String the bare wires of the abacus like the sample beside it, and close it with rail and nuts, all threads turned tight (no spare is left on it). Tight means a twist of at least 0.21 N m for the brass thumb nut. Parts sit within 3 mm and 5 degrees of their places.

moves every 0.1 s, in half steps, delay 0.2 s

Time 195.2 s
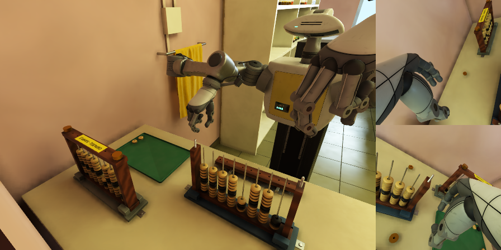C530 R505595403500600500423500436018t516527623i518574624m507547580r489543571e483559495 L548540312500600500597500525054t513484634i526414635m506414635r489456571e643541327

R422538570500510502500e512510594
R422540570500512502500
R422538570500512500500
R422540570500510500500
R422540570500510500500
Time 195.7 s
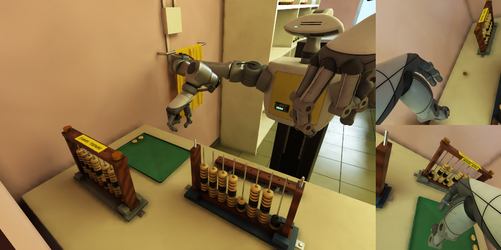C530 R484605421500600500417500444018t516527623i518574624m507547580r489543571e485562521 L547540312500600500597500525054t513484634i526414635m506414635r489456571e643541327

R422540570500510502500
R420538570500512502500
R422538568500510502500
R422538568500510500500
R422538568500510500500e519494532
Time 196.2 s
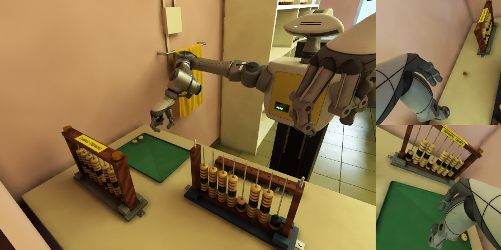C530 R461617440500600500412500453018t516527623i518574624m507547580r489543571e493562543 L547540312500600500597500525054t513484634i526414635m506414635r489456571e643541327

R422538570500512502500e515494524
R422538568500512502500e512498519
R422540568500510502500
R422538568500510502500
R429542565500510502500
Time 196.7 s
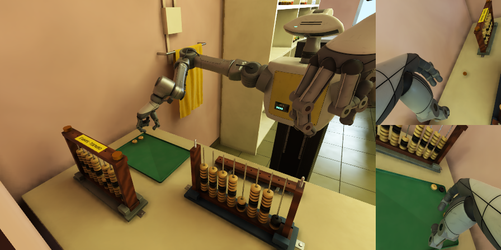C530 R443627456501600500408501460018t516527623i518574624m507547580r489543571e497560549 L547540313500600500597500525054t513484634i526414635m506414635r489456571e643541327

R440548556500508502500
R458550538500506502500
R480546518
R498532504
R504514500
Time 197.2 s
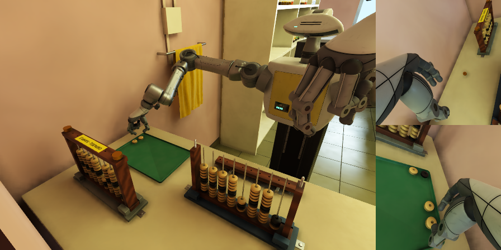C530 R427639470501600500406500466018t516527623i518574624m507547580r489543571e498563551 L547540313500600500597500525054t513484634i526414635m506414635r489456571e643541327

hold
hold
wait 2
R502496498
R502496496
R504496496
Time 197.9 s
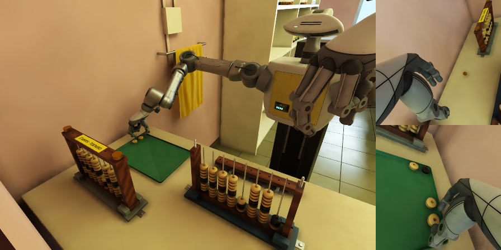C530 R427643470500600500406500467018t516527623i518574624m507547580r489543571e498565551 L547540313500600500597500525054t513484634i526414635m506414635r489456571e643541327

hold
hold
hold
R502506500
R502516502
R504520504
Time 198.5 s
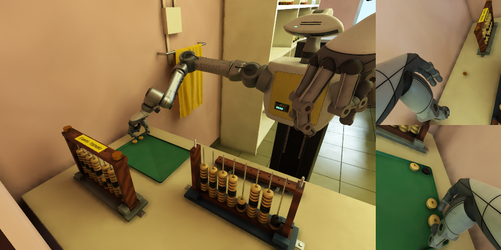C530 R427642469500600500406500467018t516527623i518574624m507547580r489543571e498566551 L547540313500600500597500525054t513484634i526414635m506414635r489456571e643541327

R504518504
hold
R502502500
hold
Ri499501500
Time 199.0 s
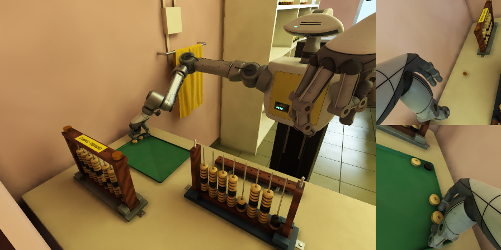C530 R427647470500600500406500467018t516527623i518574624m507547580r489543571e497567551 L547540313500600500597500525054t513484634i526414635m506414635r489456571e643541327

Rt501502500i500498500
R504500500t501506500i500495500
hold
R502502500t501506500i501495500
R502502500t500502499i500498499
Rt500504498i500496498m500500498r500500498
R504500500t500504498m500500496r500500497
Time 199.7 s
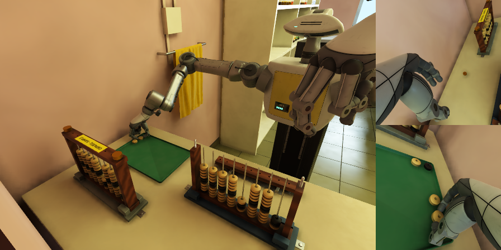C530 R427647470500600500406500467012t516531623i518570624m507547580r489543571e497568551 L547540313500600500597500525054t513484634i526414635m506414635r489456571e643541327

R504486500t500505499i501495499r500500497
R506470497t500504499m500500497r500500497
R524452481500498500500t500504499m500500497r500500497
R547446461500494500500
R569450441500492500500t500504499m500500497r500501497
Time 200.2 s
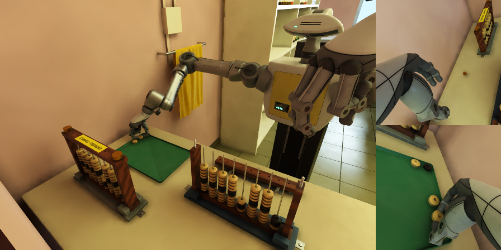C530 R427645470500600500406500466011t517532622i518570623m507547576r489543567e498566551 L547540313501600500597500525054t513484634i526414635m506414635r489456571e643541327

R580456430502490500500e488492479
R585458425502490500500t500504499m500500497r500501498
R587458423500490498500
R587460425500488498500t500504499m500501498r500501498
R586460427500488498500
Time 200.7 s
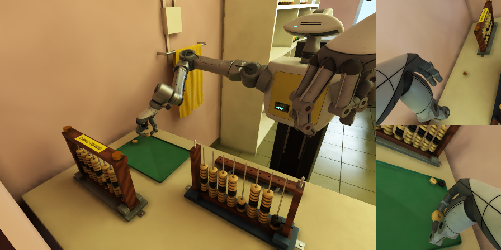C530 R443633455499600500408499460011t517532622i518570623m507547572r489544563e497563549 L547540312500600500597500525054t513484634i526414635m506414635r489456571e643541327

R587460425500490500500
R585460425500490500500
R585460425500488500500
R585460425500488498500e470510428
R587460425500490498500e471504420
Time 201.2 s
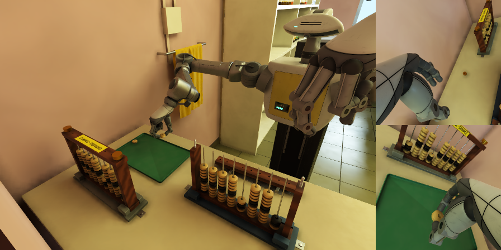C530 R467622434499600500413499451011t517532622i518570623m507548570r489545561e489567535 L547540312500600500597500525054t513484634i526414635m506414635r489456571e643541327

R587460425500490500500e474500411
R587462425500488500500e476504409
R585458425500488498500
R585460427500490498500
R586460427500490500500
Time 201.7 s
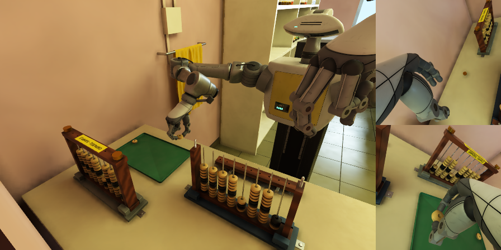C530 R487613417499600500417500443011t517532622i518570623m507548570r489545561e484567518 L547540312500600500597500525054t513484634i526414635m506414635r489456571e643541327

R586460427500488500500
R587460425500488500500e506482388
R585460425498490500500e514476389
R585460427498490500500
R585460427498488498500
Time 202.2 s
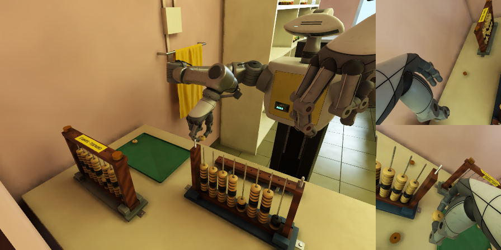C530 R508603397500600500423500436011t517532622i518570623m507548570r489545561e483565490 L547540312500600500597500525054t513484634i526414635m506414635r489456571e643541327

R585462425500488498500
R581464420500490500500
R577466418498490500500
R574470414498488500500
R570474411498488500500e554480411
